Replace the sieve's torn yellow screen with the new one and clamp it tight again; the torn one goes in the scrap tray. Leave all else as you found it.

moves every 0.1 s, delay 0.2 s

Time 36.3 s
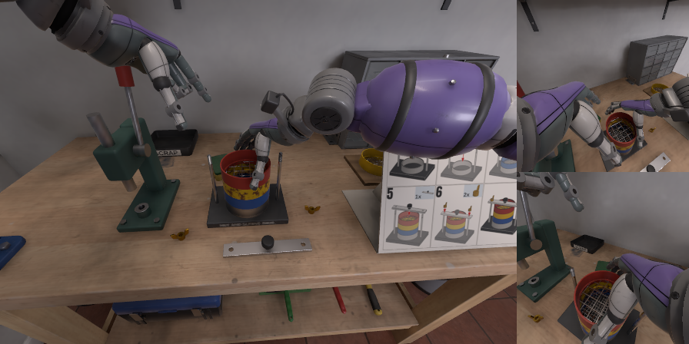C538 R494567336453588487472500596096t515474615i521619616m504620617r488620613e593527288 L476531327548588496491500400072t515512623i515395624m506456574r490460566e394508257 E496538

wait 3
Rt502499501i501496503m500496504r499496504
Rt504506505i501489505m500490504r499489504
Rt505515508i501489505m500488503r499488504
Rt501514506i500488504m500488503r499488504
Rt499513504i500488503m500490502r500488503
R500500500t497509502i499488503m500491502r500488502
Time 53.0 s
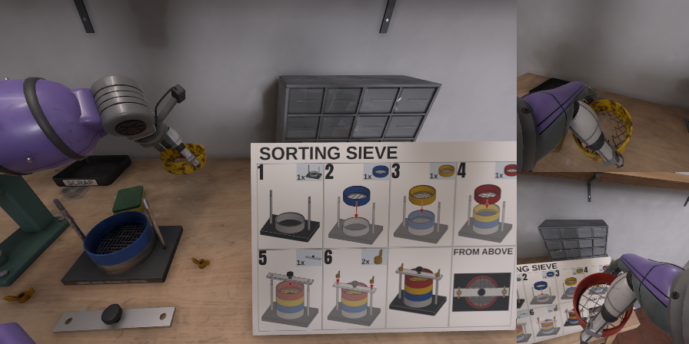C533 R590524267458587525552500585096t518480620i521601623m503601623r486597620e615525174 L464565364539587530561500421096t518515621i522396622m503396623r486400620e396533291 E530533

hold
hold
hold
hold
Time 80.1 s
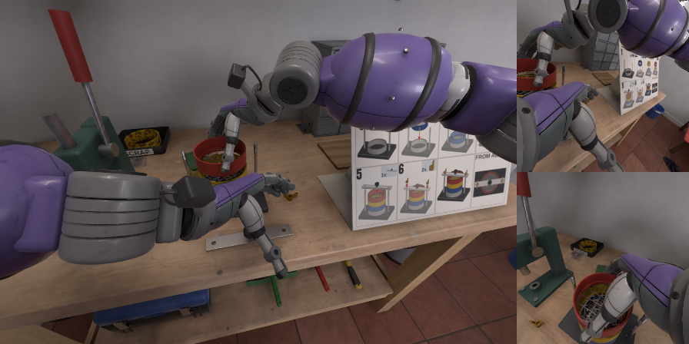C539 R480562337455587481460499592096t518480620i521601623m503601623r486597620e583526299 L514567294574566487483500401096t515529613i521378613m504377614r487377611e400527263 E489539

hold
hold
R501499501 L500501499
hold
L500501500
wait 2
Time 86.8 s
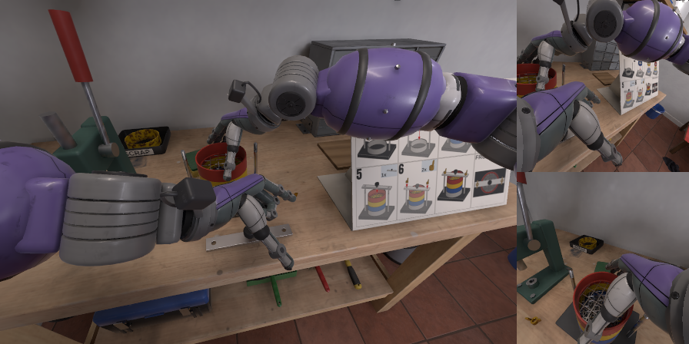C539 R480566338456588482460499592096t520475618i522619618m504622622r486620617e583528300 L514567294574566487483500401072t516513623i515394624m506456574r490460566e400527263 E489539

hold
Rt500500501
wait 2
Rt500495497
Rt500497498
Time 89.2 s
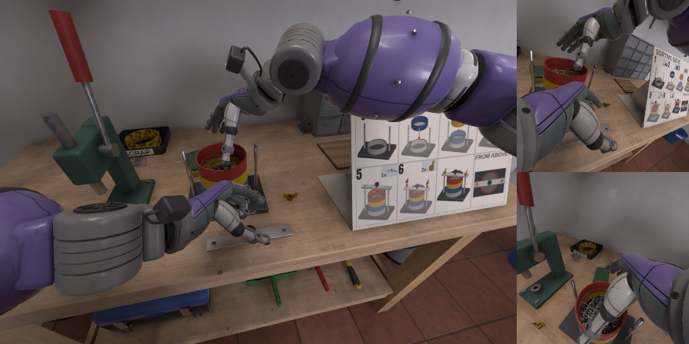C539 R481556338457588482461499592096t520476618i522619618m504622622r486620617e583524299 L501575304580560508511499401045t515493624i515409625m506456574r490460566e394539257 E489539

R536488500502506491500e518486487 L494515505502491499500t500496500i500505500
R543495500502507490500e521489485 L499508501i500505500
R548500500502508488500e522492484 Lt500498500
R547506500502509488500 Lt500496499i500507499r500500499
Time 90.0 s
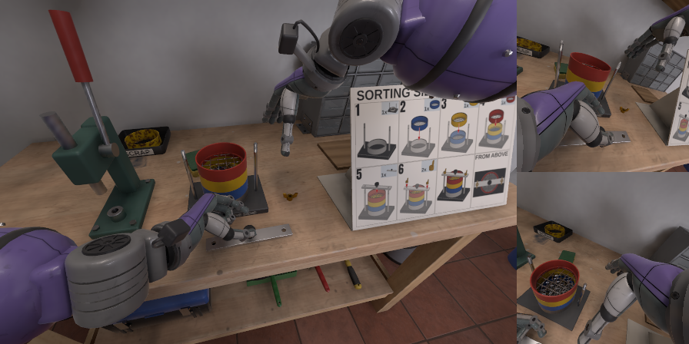C539 R513553338479598494480502598096t520476618i522619618m504622622r486620617e597517289 L496583308579557523528501404026t515482624i515425625m506456574r490460566e393550253 E489539

R525537500502508489500
R520532500502507491500
R516526500501505493500e503505499
R509514500501503496500
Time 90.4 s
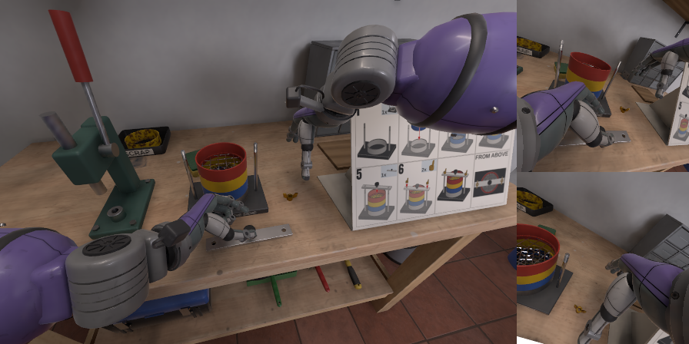C539 R525567339495600499492500600096t520475618i522619618m504622622r486620617e601521287 L496583308579557523528501404028t515483624i515424625m506456574r490460567e393550253 E489539

hold
R500500500500500499500
R500500500
hold
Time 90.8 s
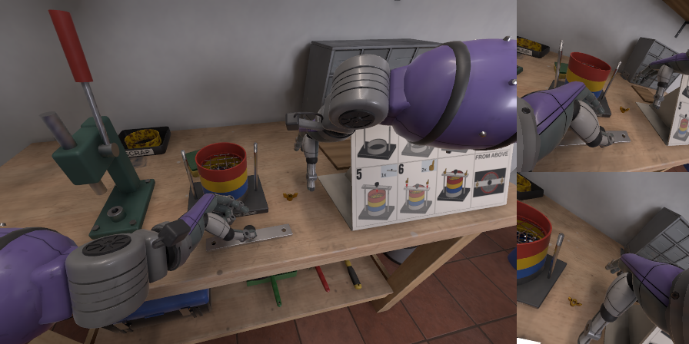C539 R529573339500600501495499600096t520475618i522619618m504622622r486620617e601522287 L496583308579557523528501404028t515483624i515424625m506456574r490460567e393550253 E489539

hold
Rm500499501
Rt499503501i498496502m500479504r500491503
Rt497507503i495492504m500443493r501463504
Rt496510504i494489504m502430468r503427479
Rt496510504i495491504m503448451r504433451
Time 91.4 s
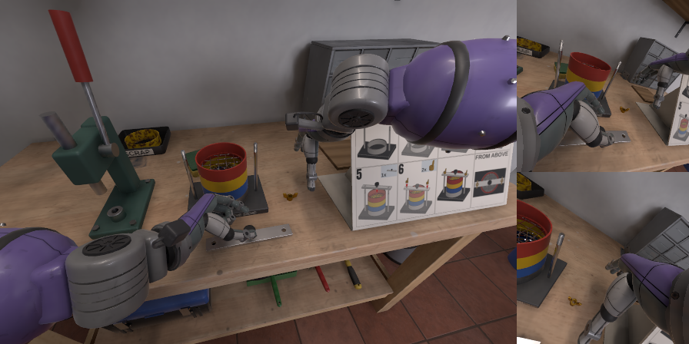C539 R529573339501600500495500600096t520476618i522618619m504617624r486618617e601522287 L496583308579557523528501404028t515483624i515424625m506456574r490460567e393550253 E489539

Rm503478460r503462451
Rm501495481
Rm500499494r500499492
Rr500501495
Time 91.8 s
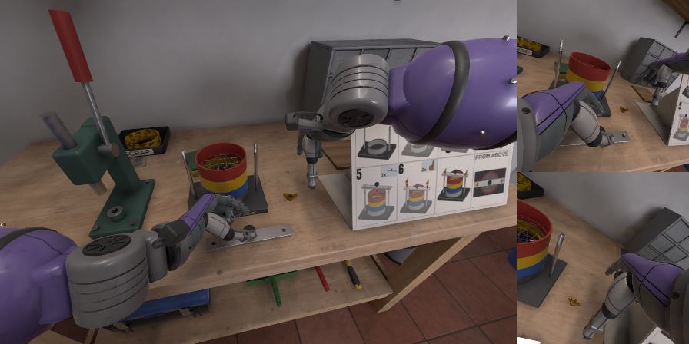C539 R529573339501600500495500600075t516486622i516607623m506546585r489541585e601522287 L496583308579557523528501404028t515483624i515424625m506456574r490460567e393550253 E489539

hold
hold
hold
Rt500502501i500492502 L500504500t500497500i500502500
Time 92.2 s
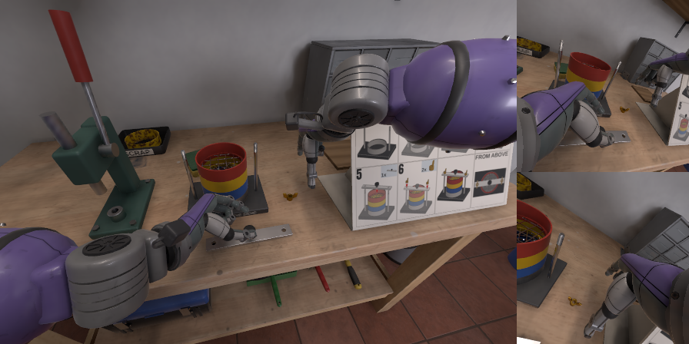C539 R529573339501600500495500600072t515488623i515606624m506543574r490540568e601522287 L496583308579557523528501404028t515483624i515424625m506456574r490460567e393550253 E489539

R500499500t500507501i500486502 L500509500499500500500t500494500i500505500
Rt500512501i500483501 L501514500
R500500500t500513501i500488500 L501516500t500495500i500505500
Ri500489500 L500516500t500496500i500505500e502508499
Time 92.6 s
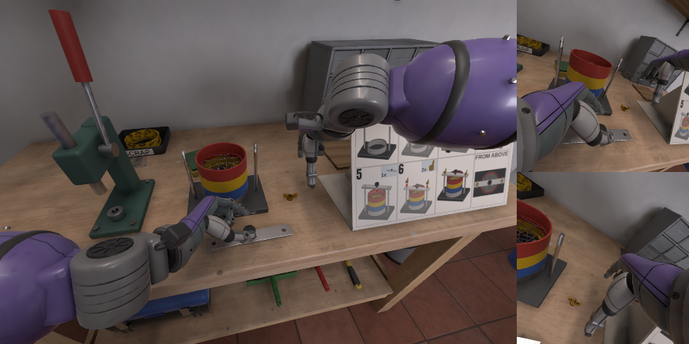C539 R529573339501600500495500600066t515490624i515598625m506543574r490540566e601522287 L496585308579557523528500404024t515481625i515426625m506456574r490460567e393551252 E489539

R500501500i500487500 L499514500t500496500i500505500
Rt500503498i500488500 Lt500495500i500505500
Rt500508499i500495500 L500503500t500495500i500505500
Rt500510500i500496500 Lt500495500i500505500
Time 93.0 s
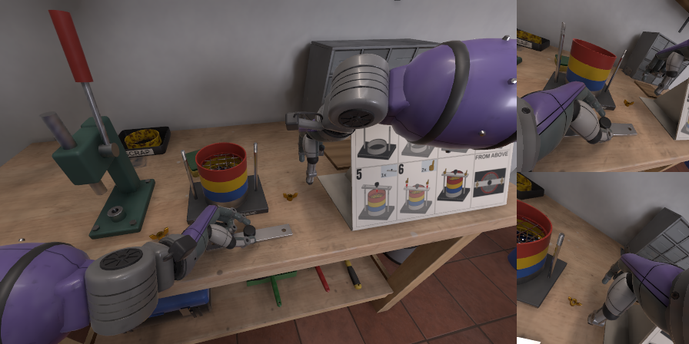C539 R529573339501600500495500600043t516503625i515578625m506543574r490540566e601522287 L496591308579557523528500404015t515474625i516433626m506456574r490460567e394555252 E489539

Rt499511500 Lt500500499i500503500
Rt500511500 Lt501492498i501508498m500500499r500500499
Rt500504499i500494499r500500499 Lt501484495i502515495m500500497r500500497
Rt500499500i499500500r500500499 Lt502477493i503521492
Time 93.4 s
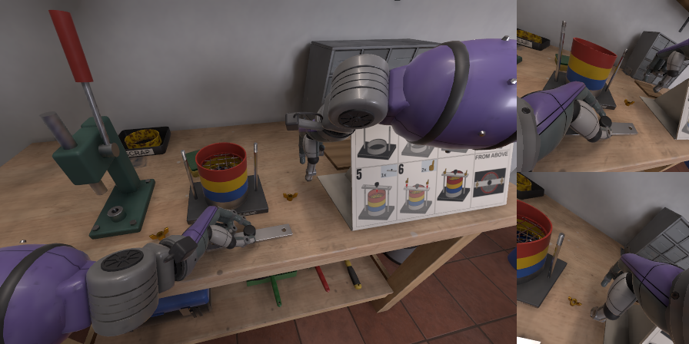C539 R529573339501600500495500600028t515515625i515573625m506543574r490540566e601522287 L496592308579557523528500404012t515473625i516435626m506456574r490460567e394556252 E489539

Rt500499500i499500500r500499500 L500499500m500500497r500500497
Rt500508499i500494499m500500499r500500499 L500494500m500500497r500500497
Rt500502500i500501500m500500501r500500501 L500487501499502499500m500500497r500500497
Rt500503500i500499500m500500501 L499479502498504499500m500500497r500500497
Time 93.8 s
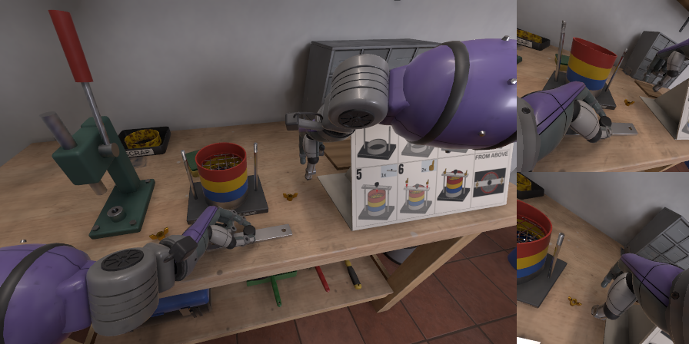C539 R529573339501600500495500600026t515517624i515572625m506543574r490540566e601522287 L496592308579557523528500404009t515471624i515437625m506456571r490460563e394556252 E489539

Rt500499501i500504501m500500501r500500501 L498472503498505499500e494473501
L497464505498505499500m500500497r500499497e494465501
L497458507498503500500e496461502
L495451509499500501500m500500497r500499498e498459501
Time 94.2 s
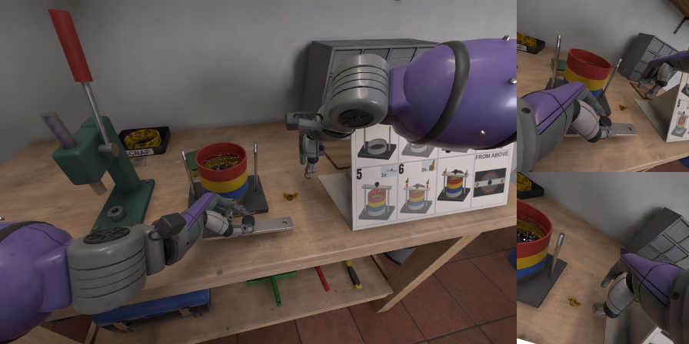C539 R529573339501600500495500600021t515521624i515571625m506543575r490540566e601522287 L496584308580557518524497403009t515471624i515437625m506456568r490460560e392549252 E489539

L494447511501497502500e499462500
L492448514503495501500m500499498r500499498e500466498
R499501500 L491451518503495500500
R493510499 L486462525502497500500
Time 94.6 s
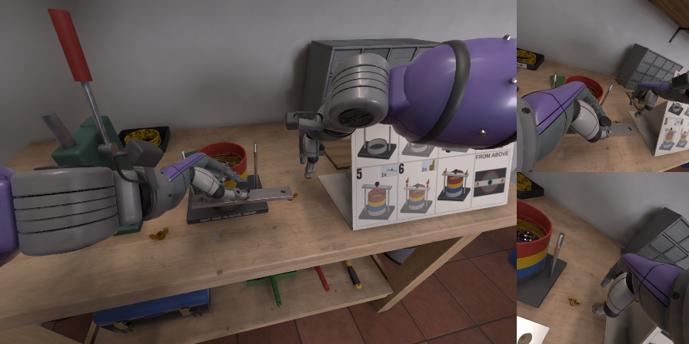C539 R529572339501600500495500600022t515521625i515572626m506543575r490540566e601522287 L493561313579558518524497403009t515471624i515437625m506456564r490459557e391533252 E489539

R488519497 L482472533501500500500
R485525496499500501500 L478484539e501489498
R486527497 L478493540e503493502
R491523498 L482501532e503499504
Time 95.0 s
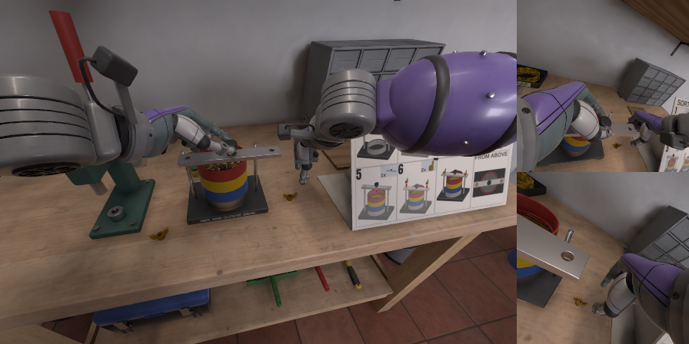C539 R526576338501600500495500600022t515521625i515572626m506543575r490540566e599523289 L488548322579558522527499404010t515471624i515437625m506455563r490458556e391523251 E489539

R496516499 L487505522e502501503
R499508499 L493508512
R500504499 L498508505
L500505500
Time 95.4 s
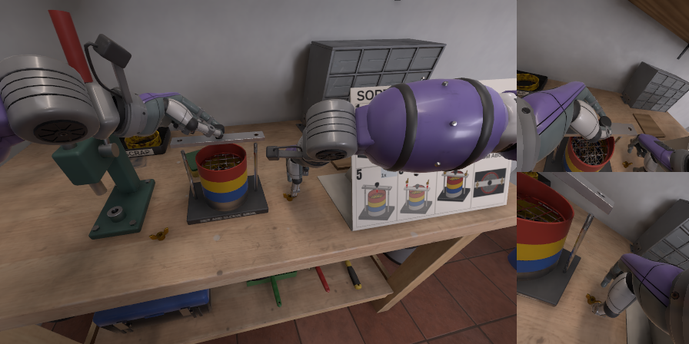C539 R522586337500600499495501600022t515521625i515572626m506543575r490540566e596526292 L480547336579557521527499404010t515471624i515437625m506455563r490458556e392521252 E489539

hold
hold
hold
L500501499503501500500
L501502498508503501500
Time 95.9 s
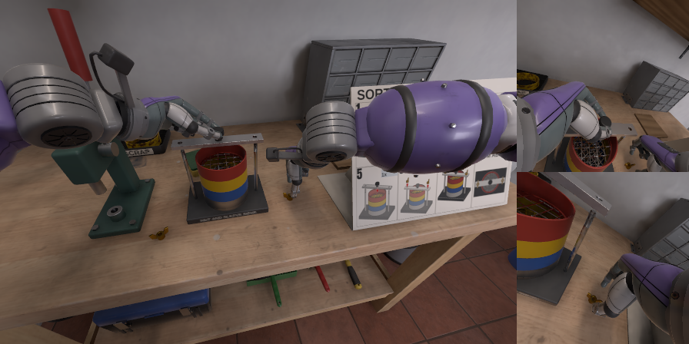C539 R522586337500600500495500600022t515521625i515572626m506543575r490540566e596527292 L480549337579557522527500404010t515471624i515437625m506455563r490458556e392522252 E489539

L501503498509503501500
L500503499506502500500
L499503500
L499503499
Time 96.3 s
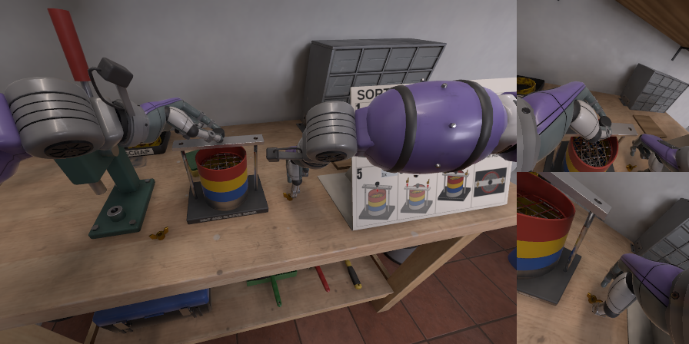C539 R522586337500600500495500600022t515521625i515572626m506543575r490540566e596527292 L480550336579556524524508403010t515471624i515437625m506455563r490458556e391525252 E489539

L500504498
L502504499
L501505500
L501506501
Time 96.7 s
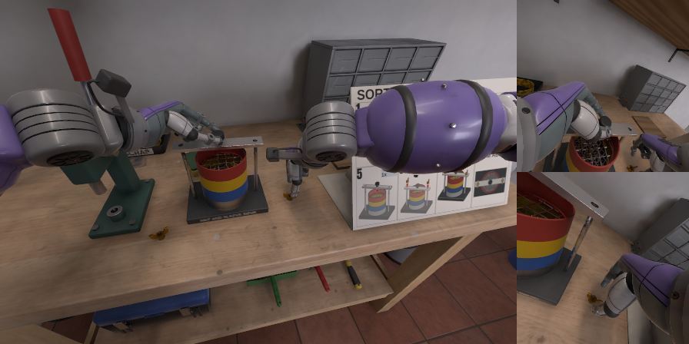C539 R522586337500600500495500600022t515521625i515572626m506543575r490540566e596527292 L480551336580555525523510403010t515471624i515437625m506455563r490458556e391527251 E489539

L500506501
L500500500500500500500
hold
hold
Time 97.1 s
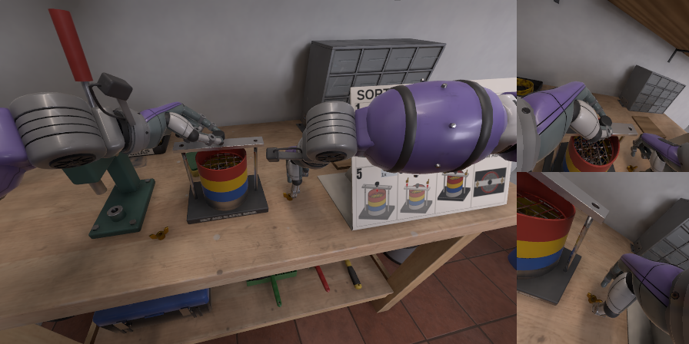C539 R522586337500600500495500600022t515521625i515572626m506543575r490540566e596527292 L480551336580555525523510403009t516470624i515437625m506455563r490458556e391528251 E489539

hold
hold
L500499501499498500500
L500496501498497500500
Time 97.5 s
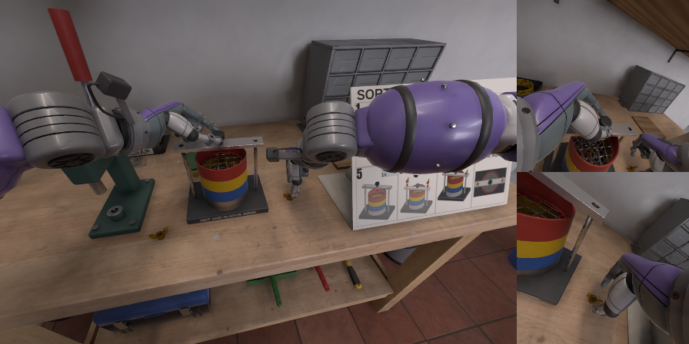C539 R522586337500600500495500600022t515521625i515572626m506543575r490540566e596527292 L480551336580555525523510403009t516470624i515437625m506455563r490458556e391528251 E489539

L500495501498497500500
L501494500498497500500
hold
L500498500500499500500
